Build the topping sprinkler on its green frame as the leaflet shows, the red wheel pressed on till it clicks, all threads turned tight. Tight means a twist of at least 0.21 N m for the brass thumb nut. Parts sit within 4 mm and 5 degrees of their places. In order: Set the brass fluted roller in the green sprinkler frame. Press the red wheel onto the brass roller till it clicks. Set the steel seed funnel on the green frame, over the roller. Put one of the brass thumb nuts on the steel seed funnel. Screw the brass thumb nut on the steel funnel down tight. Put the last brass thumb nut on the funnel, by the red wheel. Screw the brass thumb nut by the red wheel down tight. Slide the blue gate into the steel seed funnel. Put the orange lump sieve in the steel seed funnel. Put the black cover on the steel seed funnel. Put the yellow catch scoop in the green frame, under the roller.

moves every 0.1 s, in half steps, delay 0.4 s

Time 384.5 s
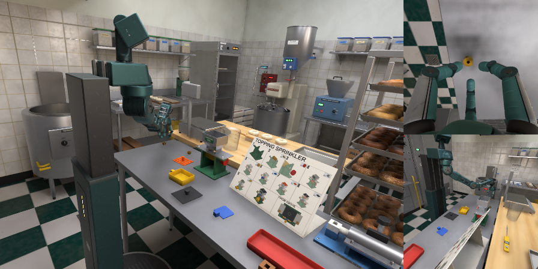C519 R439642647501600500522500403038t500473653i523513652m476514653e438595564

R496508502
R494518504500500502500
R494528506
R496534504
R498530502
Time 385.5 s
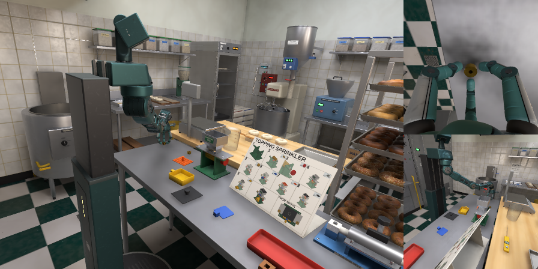C519 R437653648500600500522500403038t500473653i523513652m476514653e437594564

Rt500506500i496498500m504497500
Rt500506500
Rt500506500i496498500m505497500
Rt500506500i496498500m505497500
Rt500506500i496498500
Rt500501500i498499500m501500500
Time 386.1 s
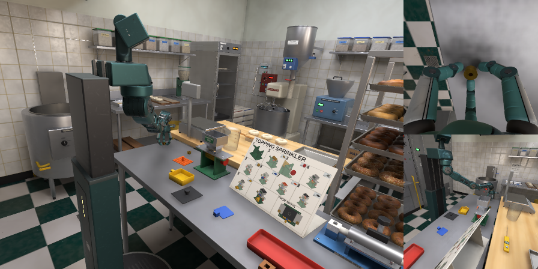C519 R437654647500600500522500403031t500477653i521512652m479512653e437595564

R500500500t500506497i494496497m507496496
Rt500510494i487493493m513492492
Rt500514493i483490490m518490490
hold
Rm516491492
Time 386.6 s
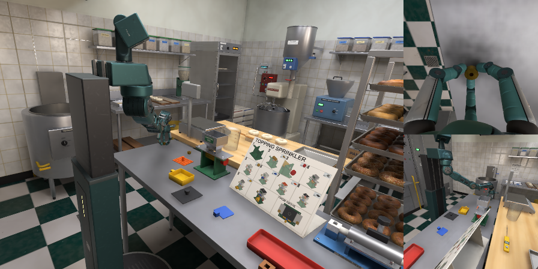C519 R437654648500600500522500403024t500481654i519511653m482511653e437595564

hold
hold
R500490500
R500482500
R500476500
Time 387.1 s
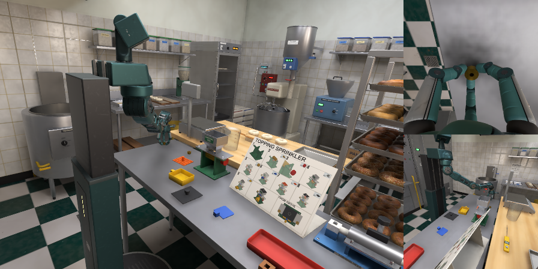C519 R437654648500600500522500403021t500483652i517510652m484509652e437595564

R500474500
R500474500
R500478500
hold
R502496498
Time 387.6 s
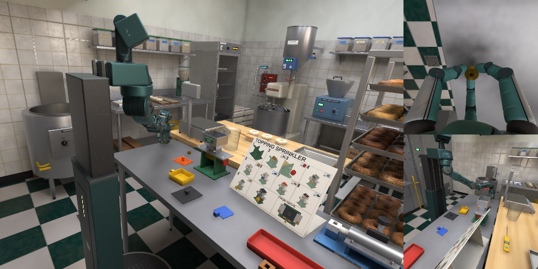C519 R437650648500600500522500403021t500483652i517510652m484509652e437594564

hold
R500500500
hold
hold
R500498500
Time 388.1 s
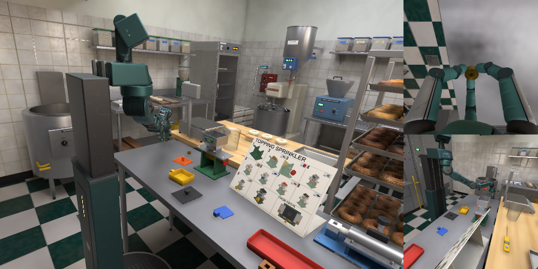C519 R437646648500600500522500403021t500483652i517510652m484509652e437594564

R500492500
R500482500e500486500
R500470498e500470498
R500460498e500458498
R500452498e500456500
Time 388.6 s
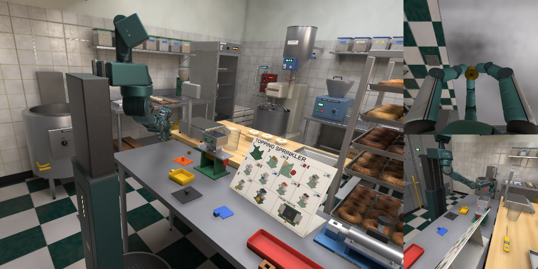C519 R437646648500600500522500403021t500483652i517510652m484509652e437594565

R500448500e500456502
R502452500e500458502
R502458500m516492492e500460500
R500462500e500462500
R500464500m516492492e500462500
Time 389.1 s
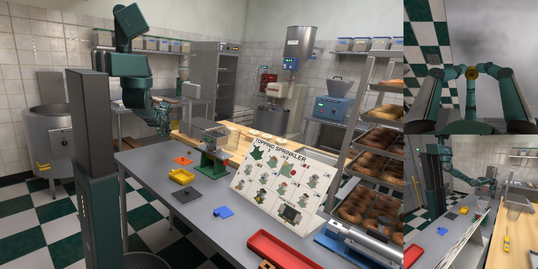C519 R437634648500600500522500403021t500483652i517510652m484509652e437584565

R500462500m516492492e500462500
R500462500m516492492e500462500
R500462500m516492492e500462500
R500462498m516493492e500462498
R500460498m516493492e500460498
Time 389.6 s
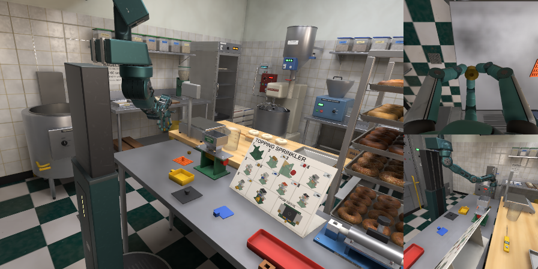C519 R437624648500600500522500403021t500483652i517510652m484509652e437573565

R500458500i483490490m516493492e500458500
R500458500m516493492e500460500
R500460500m516493492e500460500
R500462500m516493492e500460500
R500462500m516493492e500462500
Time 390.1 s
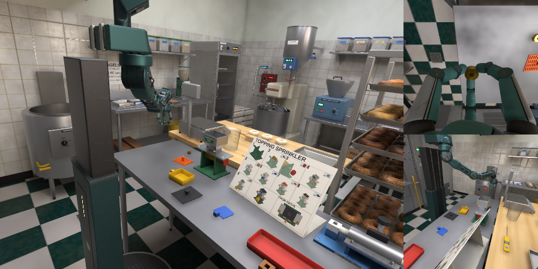C519 R437613648500600500522500403021t500483652i517510652m484510652e437562565

R500468500m516493492e500464498
R500480500m516493492e500470498
Rm516493492e500486498
Rm516493492
Rm516493492
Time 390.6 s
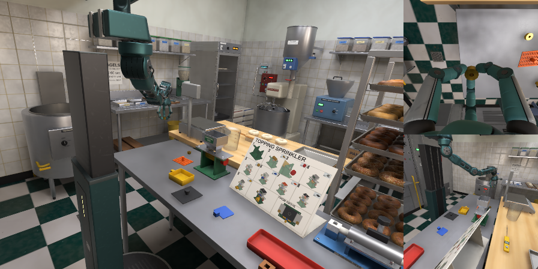C519 R437603648500600500522500403021t500483652i517510652m484510652e437554565

Rm516493492
Rm516493492
Rm516493492 B498500500
Rm516493492 B489500500
R500498498m516493492 B474500500
Rm516493492 B462500500
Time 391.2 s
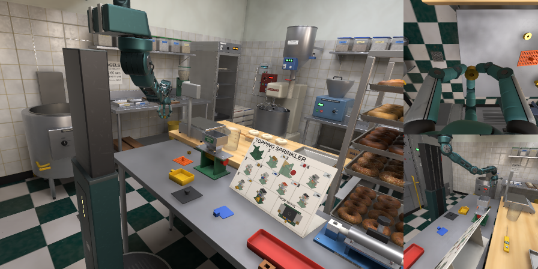C519 R437602648500600500522500403021t500483652i517510652m484510652e437550565

Rm516493492 B458500500
Rt500510496i486492493m514495494 B464500500
Rt500508497i488493494m511496496 B478500500
Rt500510496i486492493m513495495
Rt500511495i485491492m515494493
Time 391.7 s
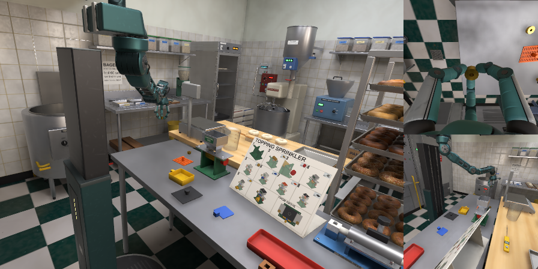C519 R429602640499600500522500403021t500483652i517510652m484510652e427550555

Rt500513494i483490490m517493491
Rm517493491
Rm517493492
Rm516493492
Rm516493492
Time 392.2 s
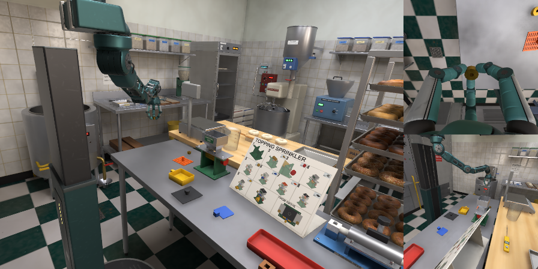C519 R423602634500600500522500403021t500482652i517510652m483510652e423550551

Rt500510495i486492492m514495493
Rt500508496i488493494m512496495
Rm512496495
R506500494500498500500m512496495
R519500483498494500500m512496495
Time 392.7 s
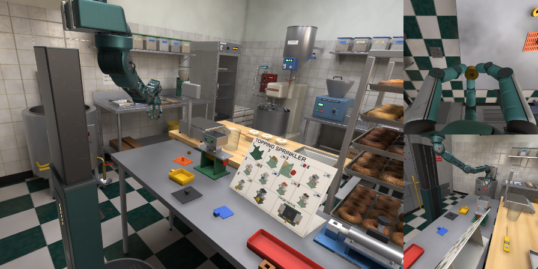C519 R422601634500600500522500403021t500483652i517510652m484510652e423550551

R541504472496490500500m512496495
R563508465494486502500m512496495
R582514454494484502500t500510496i486492493m514495494
R594516444494480502500t500511495i484491492m515494493
R595518436494478502500t500512494i483490490m517493491
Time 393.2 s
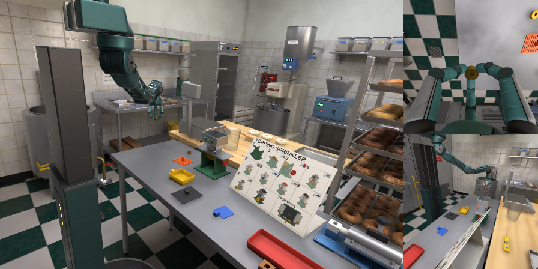C519 R425602633500600499524499403021t500482652i518510652m483510652e424551550

R595516434496476502500m517493491
R593514432498476500500m517494491
R593512428498478500500i483490491m517494492
R593512426498478502500m516494492
R593510424500478502500m516494492
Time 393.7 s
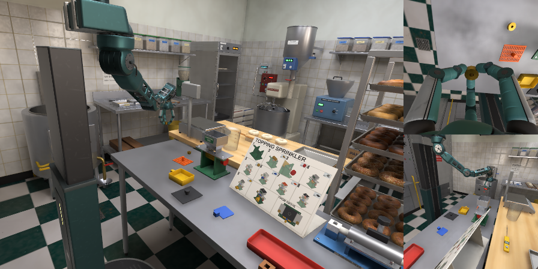C519 R447606619499600494540495409021t500483652i517510652m483510652e437558543

R589508422500478502500m516494492
R585508420502480500500m517494492
R582512418504480500500m517494492
R580516416504480500500m517494492
R577518421504482498500m517494492
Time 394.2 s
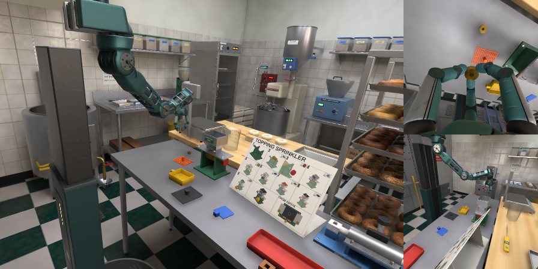C519 R472610600499600494559496419021t500483652i517510652m484509652e450564533

R565520427504486498500m517494492
R549518440504488500500t501512495m517494492
R536512456504490500500t501512495m517494492
R521508475t501512495m517494492
R508504490m517494492
